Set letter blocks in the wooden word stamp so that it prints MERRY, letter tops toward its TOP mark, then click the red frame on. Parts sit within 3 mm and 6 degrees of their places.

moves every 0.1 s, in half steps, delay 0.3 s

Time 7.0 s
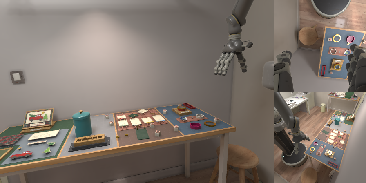C512 R643528477500600500404500473153t500408676i530590678m500590678r470590678e635397401

R538500500498508499500 B500500523
R540500502498508499500 B500500523
R543500501500510500500 B500500523
R544500500500510500500 B500500523
R543498501500510500500 B500500524
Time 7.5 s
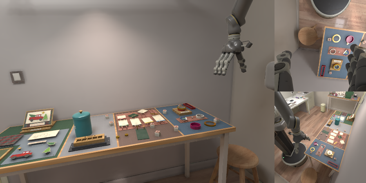C512 R642528477500600500404500472153t500408676i530590678m500590678r470590678e633397401

R543498501500510500500 B500500524
R541500500501508498500 B500500524
R544500500501508498500 B500500524
R544500500500510500500 B500500525
R543500501500510500500 B500500525
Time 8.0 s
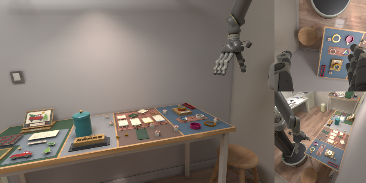C512 R642528477500600500404500472153t500408676i530590678m500590678r470590678e631397401

R543500501500510500500 B500500524
R544500500500510500500 B500500524
R546500501500510500500 B500500525
R544500503500510500500 B500500525
R544500503500508500500 B500500524
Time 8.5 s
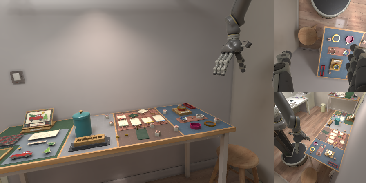C512 R641528477500600500404500472153t500408676i530590678m500590678r470590678e629398400

R546500501500508500500 B500500524
R544500500500510500500 B500500524
R543500501501510498500 B500500524
R543500501501510498500 B500500523
R544500500500510500500 B500500523
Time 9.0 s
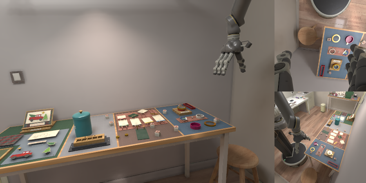C512 R641528477499600500404499471153t500408676i530590678m500590678r470590678e628398400

R544500500500508500500e504504508 B500500522
R541500500498508499500e502504507 B500500522
R540500502498510499500 B500500522
R540500502500510500500 B500500522
R540498502500508500500 B500500521
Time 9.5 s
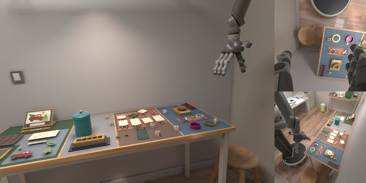C512 R642528477500600500404500472153t500408676i530590678m500590678r470590678e625399400

R538498500500508500500 B500500520
R538500500500508500500 B500500520
R537500502501508498500 B500500519
R536500501501508498500 B500500518
R534500499500508500500 B500500518
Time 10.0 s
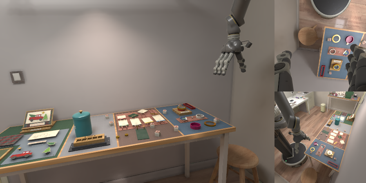C512 R642528477500600500404500472153t500408676i530590678m500590678r470590678e624400400

R534500499500508500500 B500500517
R533500501500506500500 B500500516
R531500500500506500500 B500500516
R530500501500506500500 B500500516
R527500502500506500500 B500500514
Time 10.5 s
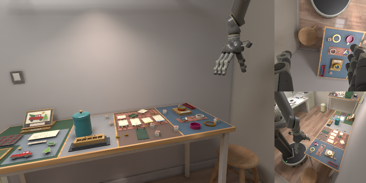C512 R642528477500600500404500473153t500408676i530590678m500590678r470590678e623400400

R527500502500506500500 B500500513
R527500502500506500500 B500500512
R524500499500506500500 B500500512
R523500501500506500500 B500500511
R521500499 B500500510
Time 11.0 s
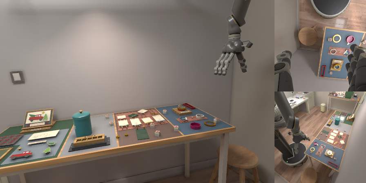C512 R643528477500600500404500473153t500408676i530590678m500590678r470590678e622401400

R521500499500504500500 B500500509
R518498500 B500500508
R517498501501504498500 B500500507
R516500500 B500500506
R513500500500502500500 B500500505
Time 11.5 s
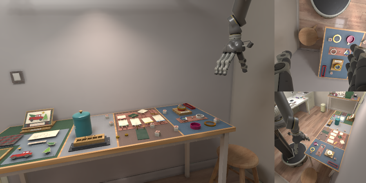C512 R644528477499600500404499474153t500408676i530590678m500590678r470590678e622401400

R510500500500502500500 B500500504
R508500499500502500500 B500500504
R506500499500502500500
R506500499500502500500 B500500501
R513500500500502500500
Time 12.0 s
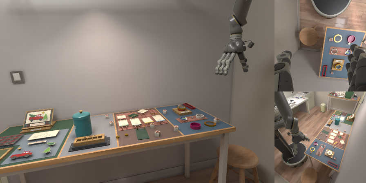C512 R645528477500600500403500474153t500408676i530590678m500590678r470590678e622401400

R516500500500504500500
R514500499 B502500500
R510500498 B503500500
R505500497 B504500500
R508500496 B505500500
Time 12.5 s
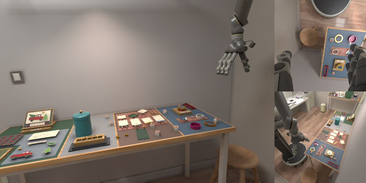C512 R647528477500600500403500476153t500408676i530590678m500590678r470590678e622401400

R511500496 B506500500
R511500496 B506500500
R512500495 B507500500
R516498493 B509500500
R518498494 B510500500
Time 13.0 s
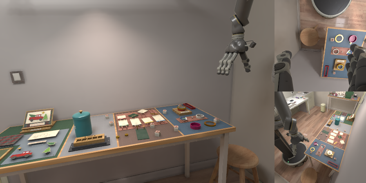C512 R647528477500600500403500476153t500408676i530590678m500590678r470590678e621401401

R518500494 B510500500
R519502492 B511500500
R523500491 B512500499
R522500492 B512500499
R523500491 B513500500
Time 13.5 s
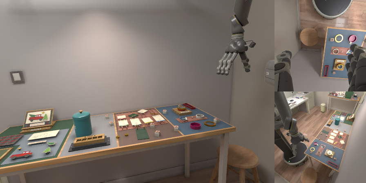C512 R647528477500600500403500476153t500408676i530590678m500590678r470590678e618401402

R524500489 B514500500
R526498490e502500501 B514500500
R526498490 B514500500
R527500489 B515500500
R530500488 B516500500
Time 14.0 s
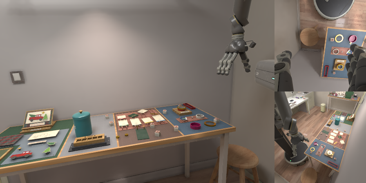C512 R647528477500600500403500476153t500408676i530590678m500590678r470590678e614400405

R529500490 B516500500
R530500488 B516500500
R530500488 B517500500
R530500488 B517500500
R529500487 B517500500
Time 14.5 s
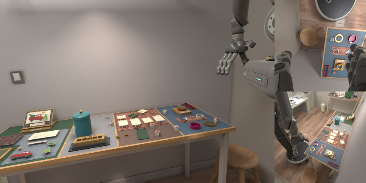C512 R647528477500600500403500476153t500408676i530590678m500590678r470590678e609400408

R531500487 B517500500
R531498487 B517500500
R529500490 B516500500
R530500488 B516500500
R530500488 B516500499
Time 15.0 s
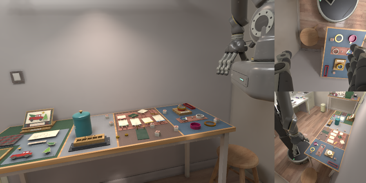C512 R647528477500600500403500476153t500408676i530590678m500590678r470590678e603400411

R527500489 B516500499
R527500489 B516500500
R527500489 B515500500
R526500490 B515500500
R526500490 B514500500
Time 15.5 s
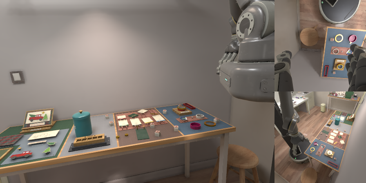C512 R647528477500600500403500476153t500408676i530590678m500590678r470590678e598400414

R526500490 B514500500
R523500491 B513500500
R523498491 B512500500
R522500492 B512500500
R519500492 B511500500
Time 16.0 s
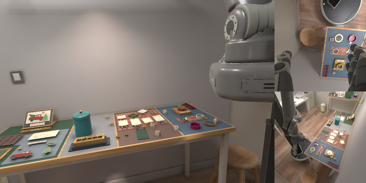C512 R646528478500600500403500476153t500408676i530590678m500590678r470590678e594400418

R516500493 B510500500
R516500493 B509500500
R516500493 B509500500
R514500496 B508500500
R512500495 B507500500
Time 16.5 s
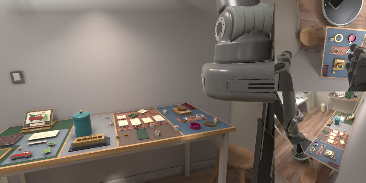C512 R646528478500600500403500476153t500408676i530590678m500590678r470590678e591401420

R509500495 B505500500
R508500496 B504500500
R507500498 B504500500
R506500499
R503498500 B502500500
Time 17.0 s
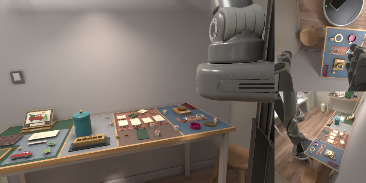C512 R646528478500600500403500477153t500408676i530590678m500590678r470590678e588401422

hold
hold
hold
hold
Ri500502499r500502499
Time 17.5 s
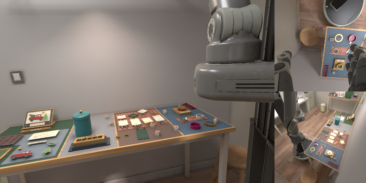C512 R646528478500600500403500476153t500408676i530590678m500590678r470590678e588401422

Ri500510495r500510495
Ri500520490r500520490
Ri500523487r500523487
Ri500524484r500524484
hold
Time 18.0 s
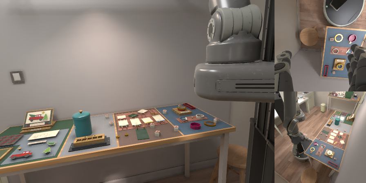C512 R646528478500600500403500476153t500408676i530596675m500590678r470596675e588401422

Ri500509492r500509492
Ri500503497r500503497
Ri500502498r500502498
R496504505t500508500i500503497m500493500r500503497
R490510512500502500500t500512500m500488500e507502504
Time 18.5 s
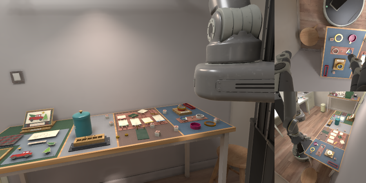C512 R646528478500600500403500476153t500407676i530623658m500590678r470623658e588401422

R484516523500510500500t500511500m500489500e508506509
R478522531500520500500t500509499m500490499
R471528536500530500500t500507499m500489499
R470528537498536499500t500507500m500489500
R472524537498538499500t500507500m500488500
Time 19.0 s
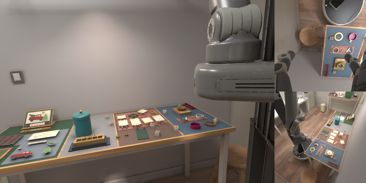C512 R644530481500600500402500480138t500418677i530621661m500579679r470621661e589402424

R474524535500540500500t500507500m500488500
R473526533500540500500t500508500m500488500
R472526534499538502500t500508499m500488500
R474526535499538502500t500508499m500488500
R474524535500540500500t500509500m500488500
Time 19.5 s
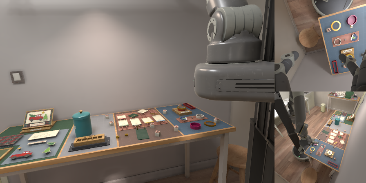C512 R636537491500600499401500515110t500429676i530621661m500561678r470621661e584408433

R472524534500540500500t500509500m500488500
R473526533500538500500t500510500m500488500
R475526534500538500500t500510500m500488500
R475526534500540500500t500510500m500488500
R474524535500540500500t500512500m500495500
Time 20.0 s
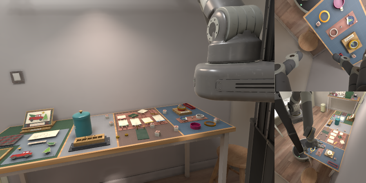C512 R629545500499600498414500551080t500440676i530620661m500543678r470620661e578416442

R472524534500538503500t500512500m500495500
R475526534500538503500t500512500e474538525
R475526534500538500500t500512500e471540526
R471526536500538500500t500512500
R472524534502540501500t500504499i500503497m500492498r500503497
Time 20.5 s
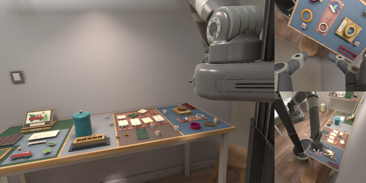C512 R621553511497600498443500582049t500457676i530620661m500529678r470620661e570428452

R475526534502540501500t500502500i500504496m500499500r500504496
R475526534502538501500t500504499i500504496m500497499r500504496
R472526534500538500500t500509498i500501499m500491497r500501499
R475524534500540500500t500501500i500505496m500502500r500505496
R475524534502540501500t500500501i500503497m500506502r500503497
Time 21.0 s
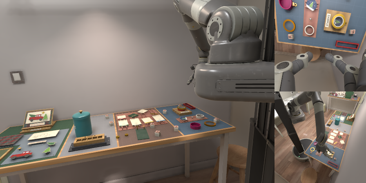C512 R614559520496600499475500597033t500467676i530620661m500524677r470620661e565436457

R475526534502538501500i500505496r500505496
R475526534502538501500i500505496r500505496
R472526534502540501500m500501500
R472526534502540501500e480544512
R473526533502538501500e481544510
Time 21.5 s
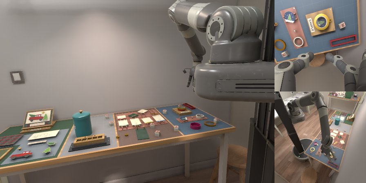C512 R607566530495600500513501599033t500471676i530620662m500526678r470620662e560447461

R473526533502538501500e485540509
R475528534503540503500e488540508
R476528532503540503500
R475528531502538501500
R475528534503538500500
